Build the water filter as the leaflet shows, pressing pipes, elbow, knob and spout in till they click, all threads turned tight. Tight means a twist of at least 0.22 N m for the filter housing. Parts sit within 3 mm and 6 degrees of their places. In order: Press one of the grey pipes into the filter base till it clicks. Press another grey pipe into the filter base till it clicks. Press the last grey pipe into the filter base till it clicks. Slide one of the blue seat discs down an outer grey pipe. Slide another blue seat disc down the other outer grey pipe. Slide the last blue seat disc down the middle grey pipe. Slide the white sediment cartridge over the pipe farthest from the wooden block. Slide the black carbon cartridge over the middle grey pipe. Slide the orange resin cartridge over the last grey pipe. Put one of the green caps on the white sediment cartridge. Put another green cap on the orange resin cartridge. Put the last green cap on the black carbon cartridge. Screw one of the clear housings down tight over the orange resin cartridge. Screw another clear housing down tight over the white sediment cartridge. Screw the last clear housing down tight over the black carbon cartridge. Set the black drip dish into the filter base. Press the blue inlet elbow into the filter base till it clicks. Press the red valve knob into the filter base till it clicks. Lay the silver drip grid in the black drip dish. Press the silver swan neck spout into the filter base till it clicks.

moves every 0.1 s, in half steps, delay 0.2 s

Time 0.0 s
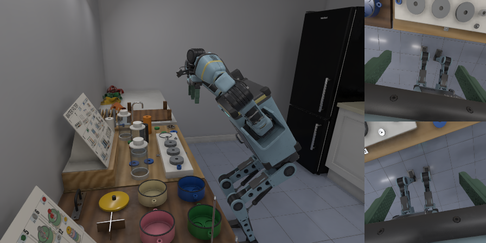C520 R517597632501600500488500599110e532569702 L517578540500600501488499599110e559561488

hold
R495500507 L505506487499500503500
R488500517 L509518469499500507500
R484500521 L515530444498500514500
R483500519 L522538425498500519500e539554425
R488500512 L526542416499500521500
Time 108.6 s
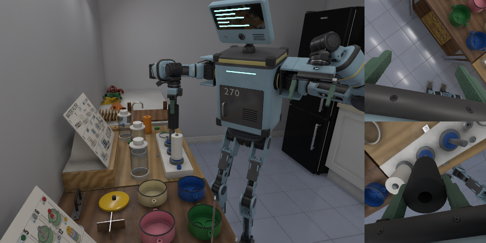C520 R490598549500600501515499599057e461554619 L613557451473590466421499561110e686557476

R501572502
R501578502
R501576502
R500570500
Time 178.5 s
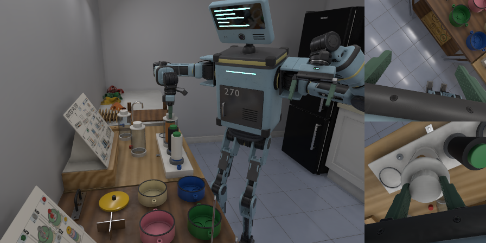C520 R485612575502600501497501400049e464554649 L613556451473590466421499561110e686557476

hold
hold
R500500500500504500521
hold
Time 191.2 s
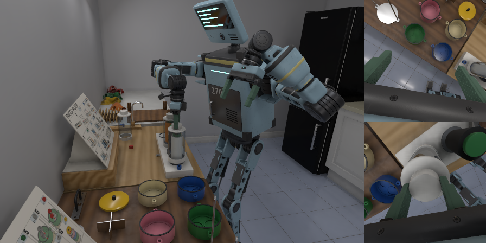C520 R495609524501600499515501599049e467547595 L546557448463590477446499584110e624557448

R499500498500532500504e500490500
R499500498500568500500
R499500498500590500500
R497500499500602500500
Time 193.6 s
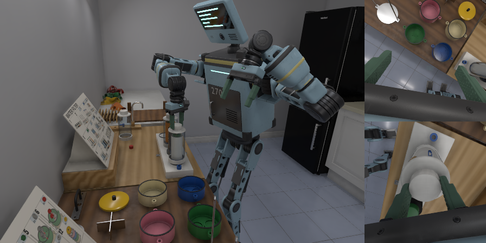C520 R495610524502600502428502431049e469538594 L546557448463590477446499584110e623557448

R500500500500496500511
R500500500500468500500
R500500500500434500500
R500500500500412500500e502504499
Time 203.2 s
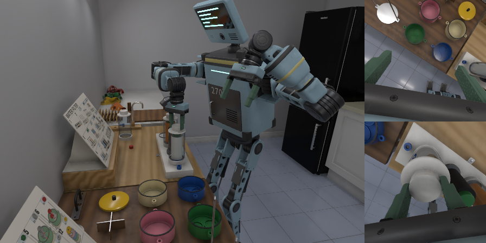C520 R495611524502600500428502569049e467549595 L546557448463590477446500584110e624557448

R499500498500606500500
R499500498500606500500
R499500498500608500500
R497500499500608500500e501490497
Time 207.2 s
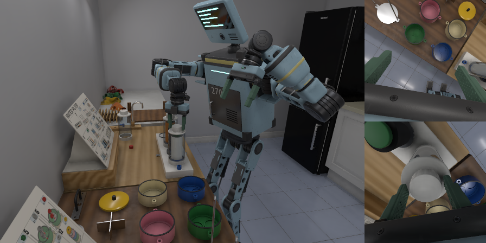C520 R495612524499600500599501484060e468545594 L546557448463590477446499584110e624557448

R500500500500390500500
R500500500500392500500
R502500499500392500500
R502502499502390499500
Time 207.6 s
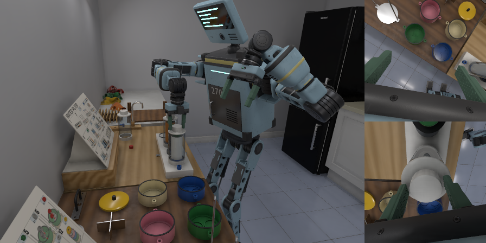C520 R495612523500600499579501561060e467546595 L546556448463590477446499584110e623557448

R500502500502390499500
R500500500500392500500
R500498500500392500500
R500500500500392500500
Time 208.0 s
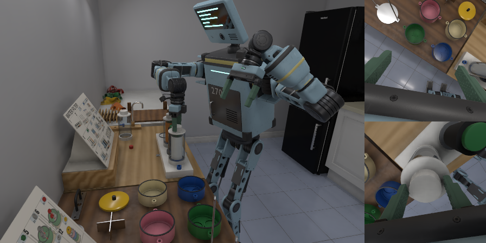C520 R495612523501600499519500598060e467548595 L546557448463590477446499584110e623557448

R500500500500390500500e500500500
R500500500500390500500
R500500500500390500500
R500502500500394500500
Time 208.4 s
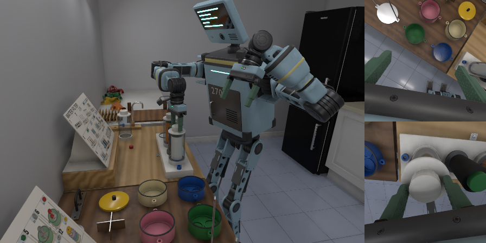C520 R495612523502600500442501581060e467549595 L546557448463590477446499584110e623557448

R500500500500402500500
R500500500502418499500
R500500500500452500500
R500500500500484500500
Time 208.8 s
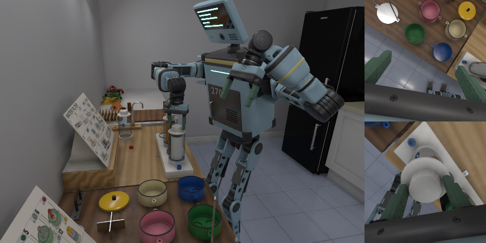C520 R495612523503600501401502513060e467550595 L546557448463590477446499584110e623557448

hold
hold
R500500500500534500482
R500500500500570500500
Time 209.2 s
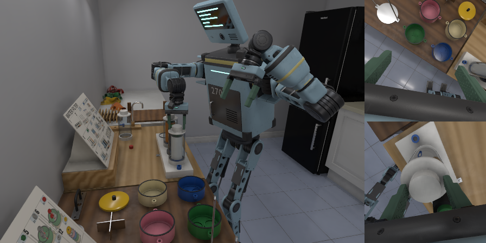C520 R495612523503600501400502505060e467550595 L546557448463590477446499584110e623557448

R500500500500588500500e499492503
R500500500500596500500
R500500500500600500500
R500500500500602500500
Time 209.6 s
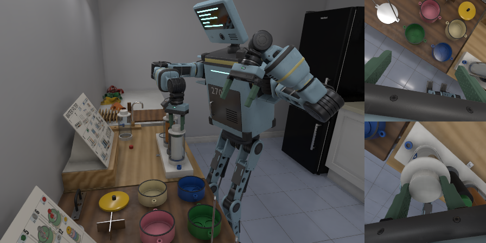C520 R495612523503600500416502554049e467549595 L546556448463590477446499584110e623557448

R500500500500600500504
R500500500500602500500
R500500500500602500500
R499500498500602500500e503488496
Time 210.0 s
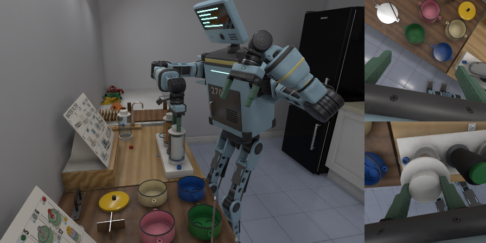C520 R495612524502600499485501599049e467549595 L546557448463590477446499584110e623557448

R499500498500600500500
R499500498500602500500
R499500498500602500500
R499500498500602500500
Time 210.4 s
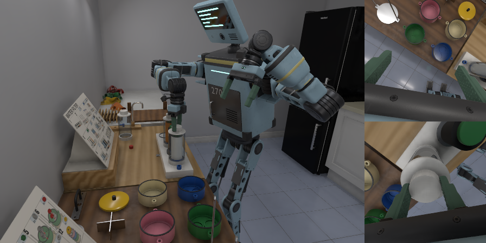C520 R495612524501600499557500582049e467547595 L546556448463590477446499584110e624557448

R499500498500600500500
R499500498500600500500
R499500498500600500500
R499500498500600500500e503488496
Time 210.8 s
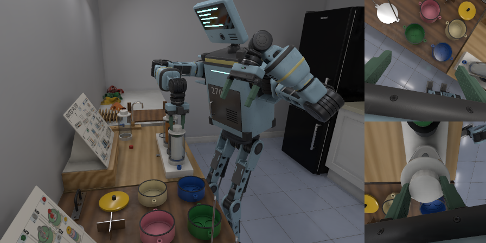C520 R495612524500600499595500530049e468546595 L546557448463590477446499584110e624557448

R497500499500592500500
R497500499500584500500
R497500499500568500500
R497500499500554500500
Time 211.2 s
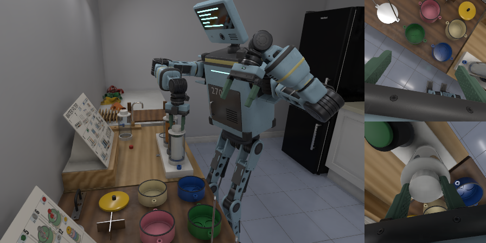C520 R495612524499600501589501454049e468545594 L547557448463590477446499584110e623557448

R497500499500546500500
R497500499500544500500
R497500499500544500500
R497500499500546500500
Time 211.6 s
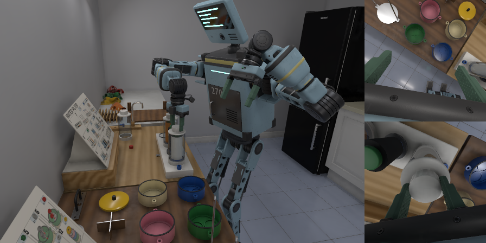C520 R495612524500600501569501428049e468544594 L547556448463590477446499584110e623557448

R497500499500546500500
R497500499500544500500
R497500499500544500500
R497500499500546500500
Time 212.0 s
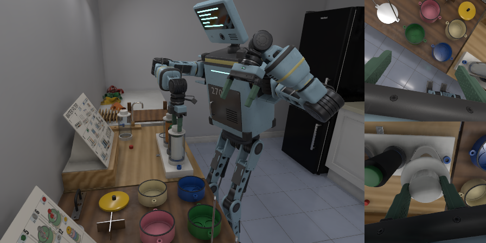C520 R495612524500600502537502407049e468544594 L546557448463590477446499584110e623557448

R497500499500548500500e502490499
R497500499500544500500
R500500500500486500500
hold
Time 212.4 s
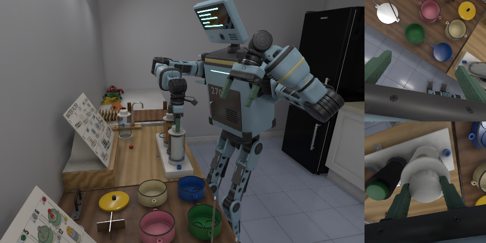C520 R495612524500600502509502400049e469543593 L546556448463590477446499584110e623557448

hold
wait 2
R500500500500498500521
hold
hold
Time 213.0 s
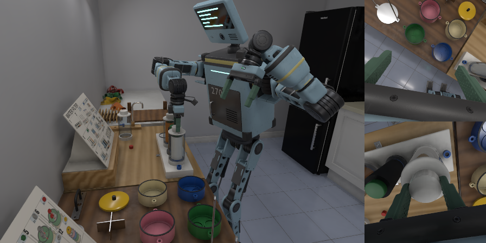C520 R495612524500600502518502402049e469543593 L546557448463590477446499584110e623557448

hold
R500500500500486500500
R500500500500456500500
R500500500500432500500
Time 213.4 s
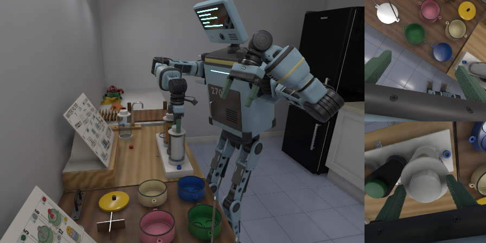C520 R495612524500600502519502402070e469543593 L546557448463590477446499584110e623557448

R500500500501424502500
R498500501501424502500
R500500500502426499500
R500502500502426499500
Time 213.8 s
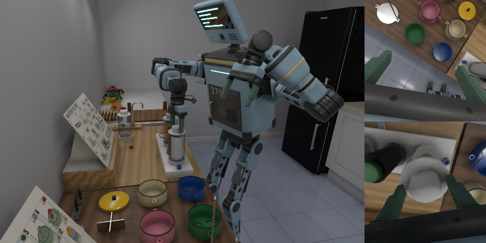C520 R495612524499600501564502423070e469544594 L546557448463590477446499584110e623557448

R500500500500424500500
R500500500500424500500
R499500498501422502500
R500490500501434502500
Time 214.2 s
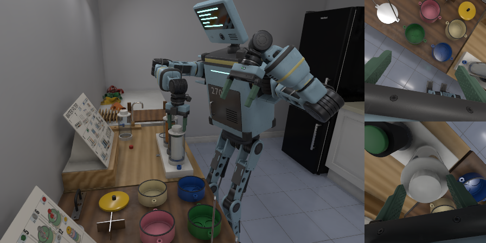C520 R495612524499600501593501462070e468545594 L546557448463590477446499584110e623557448

R502466499500464500500
R495442507
R480426523500498500500
R461434543
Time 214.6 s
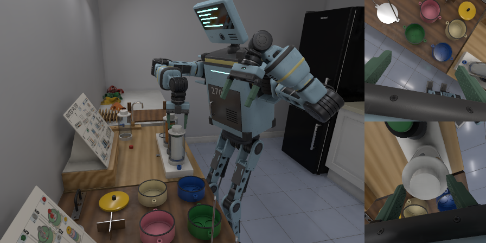C520 R495608524498600500600502507070e468542595 L546557448463590477446499584110e623557448

R442468564
R428500577
R424514581502498499500
R426516580
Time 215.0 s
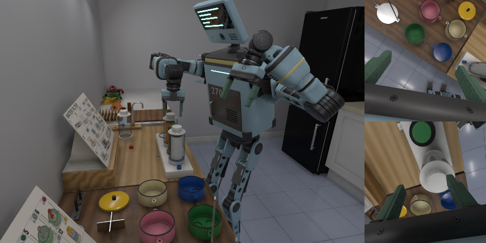C520 R487597532498600500600502507070e464538605 L547557448463590477446499584110e624557448

R426514580
R425514583500500500500e487506593
R425516583499498498500e494506589
R426514580
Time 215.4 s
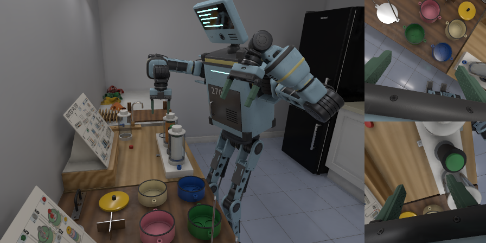C520 R469600552498600500600502508070e457541630 L546557448463590477446499584110e623557448

R426514580
R426516582503498501500
R425516583
R426514580
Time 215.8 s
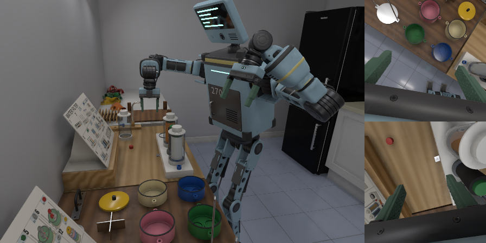C520 R452604570499600500600501509070e458544648 L546557448463590477446499584110e624557448

R426514580500500500500
R425514583500498500500
R425516583e514504547
R426514580
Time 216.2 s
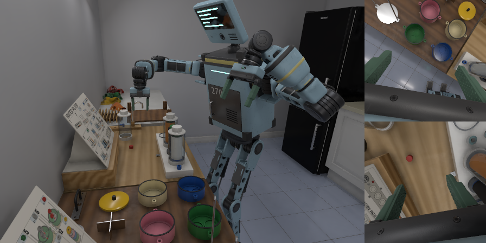C520 R438606585499600500599501510070e460546659 L546557448463590477446499584110e624557448

R426514580500498500500
R426512580
R428514581
R434514574
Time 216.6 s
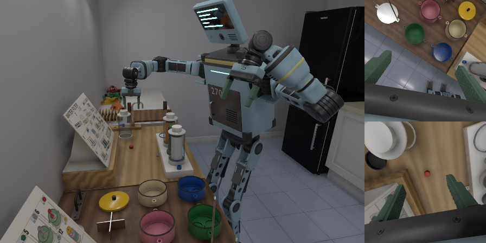C520 R420610605500600500599500512070e463549669 L546556448463590477446499584110e623557448

R446510557502498499500
R465508537
R484504517
hold
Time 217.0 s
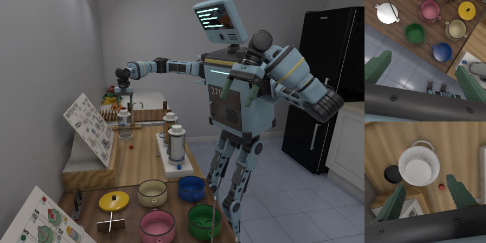C520 R408612618500600500599500513070e464550670 L546556448463590477446499584110e623557448

hold
hold
R502518499
R502538499
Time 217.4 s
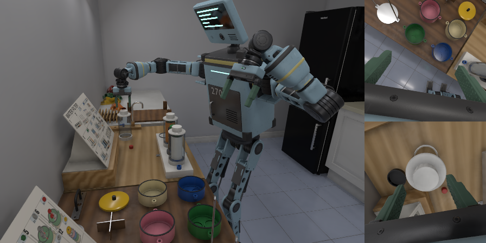C520 R406613620500600500599500513070e464550670 L546557448463590477446499584110e623557448

R502544499498500501500e499508498
R501538497
R501522497
hold
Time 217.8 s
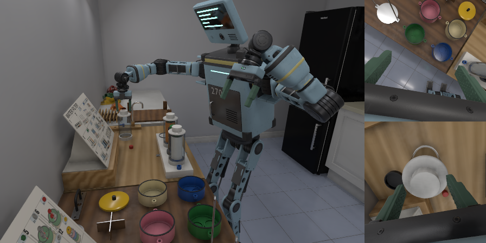C520 R406620620500600500599500513070e464552670 L546556448463590477446499584110e623557448

hold
R500498500500500500467
hold
R500500500
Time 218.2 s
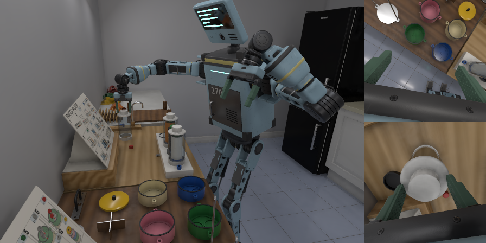C520 R406622620500600499599500513063e463553669 L546557448463590477446499584110e623557448

hold
hold
hold
R501474497
R505446491500498500500
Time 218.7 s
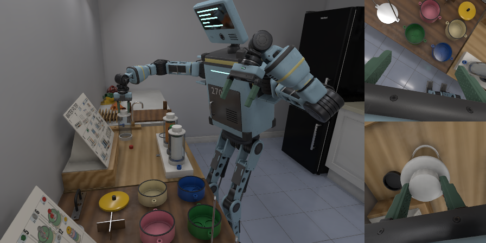C520 R406622620500600499599500513049e463553669 L546557448463590477446499584110e623557448

R517422472501490502500
R534420450500480500500
R544426430500474500500
R549438418500470500500
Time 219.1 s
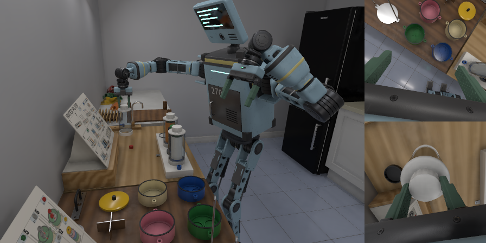C520 R409610616499600500598501518049e464550670 L546556448463590477446500584110e623557448

R550446416500468500500
R554444414500468500500e489470459
R556444418500468500500e490468456
R557444421500468500500e490472456
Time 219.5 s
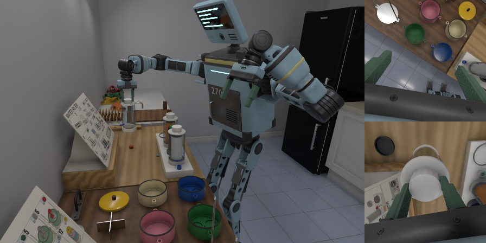C520 R419597599499600500592501540049e462545664 L546557448463590477446500584110e623557448

R562448426499468498500e492474455
R565444428500468500500
R569440431500466500500
R573446436502466499500
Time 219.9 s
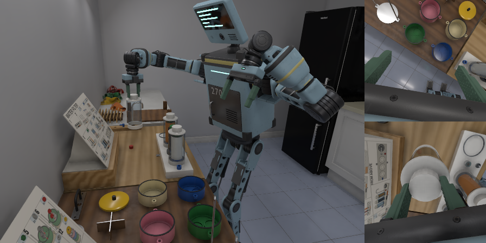C520 R434583580499600500577501564049e460536652 L546556448463590477446499584110e623557448

R580444439500466500500
R582442445498468501500
R585444450499468498500
R587444456500468500500e510460455
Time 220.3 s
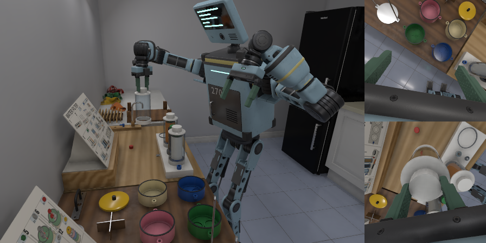C520 R451571567499600500559501581049e460530642 L546557448463590477446500584110e623557448

R591446458500468500500e512460456
R592446460500468500500e514464451
R594450461500468500500e517466447
R593466462500468500500e517472447
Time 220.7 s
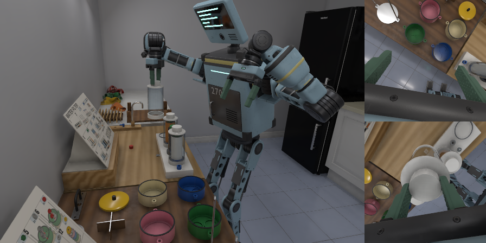C520 R471559558499600500537501593049e462522632 L546556448463590477446500584110e623557448

R581508465500472500500e509492454
R565550473500476500500e500514462
R535564485499486498500e492526479
R513552494e493522495
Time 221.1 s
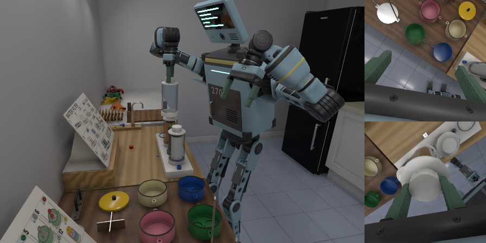C520 R488560551499600500517500599049e464521622 L547557448463590477446499584110e623557448

R502534499
hold
R500500500
hold
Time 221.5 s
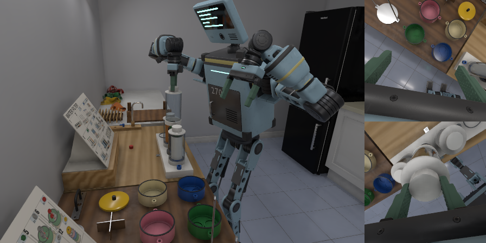C520 R490567550500600499515501599049e463524621 L546556448463590477446500584110e624557448

R500502500
R499518498502500499500
R498538496
R498560496
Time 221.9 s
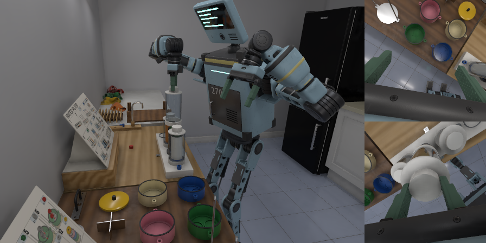C520 R490569550500600500515500599049e463524621 L546556448463590477446499584110e624557448

R499576498
R500586500
R501588502
R501586502e491538500
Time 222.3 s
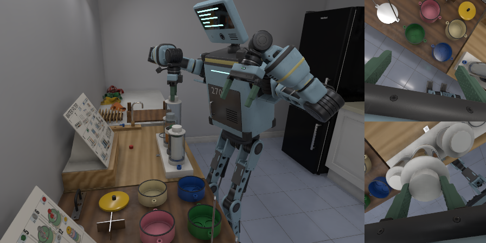C520 R490585549500600500515500599049e460533620 L546557448463590477446499584110e624557448

R501580502e495536498
R498566501e495532498
R498548501
R500526500
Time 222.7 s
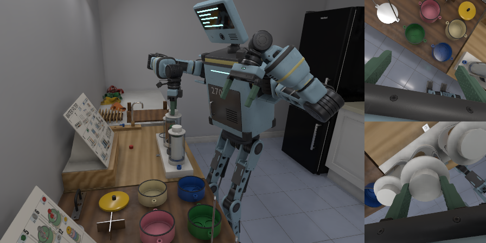C520 R490602549500600500515500599049e459541620 L546556448463590477446499584110e624557448

hold
hold
hold
R500504500499500498500
R502508499
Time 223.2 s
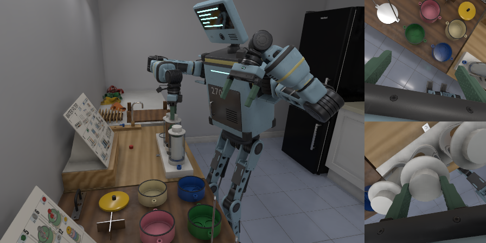C520 R490605549500600500515500599049e459543619 L546556448463590477446499584110e623557448

R500510500
R500510500
R501510502
R501510502
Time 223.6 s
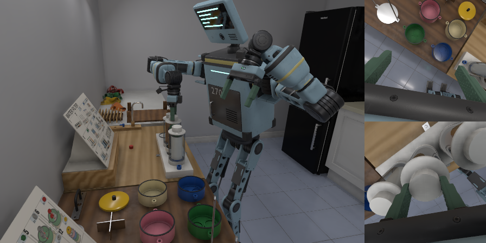C520 R490607549501600500515500599049e459544619 L546557448463590477446499584110e623557448

R500506500
hold
hold
R500500500500532500504
